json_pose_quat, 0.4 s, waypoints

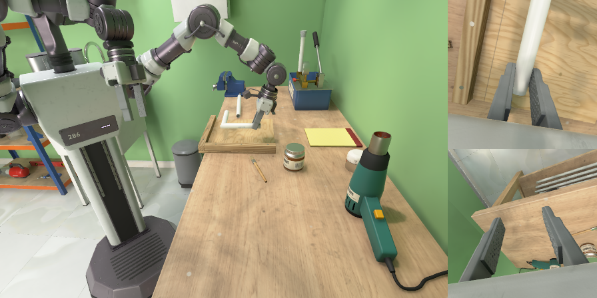R 408 97 254, 25 -10 -96, -59 77 -23, 56. L 395 539 62, -24 -27 -93, -73 69 -1, 21. Camera 1027 -64 495, -70 49 -52, 61 79 -7
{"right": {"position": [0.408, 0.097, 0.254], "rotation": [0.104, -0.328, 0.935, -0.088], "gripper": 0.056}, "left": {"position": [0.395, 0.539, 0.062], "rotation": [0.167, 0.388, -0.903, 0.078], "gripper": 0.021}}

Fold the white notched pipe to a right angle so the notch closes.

{"right": {"position": [0.408, 0.096, 0.254]}, "left": {"position": [0.395, 0.541, 0.060], "rotation": [0.165, 0.382, -0.906, 0.073], "gripper": 0.000}}
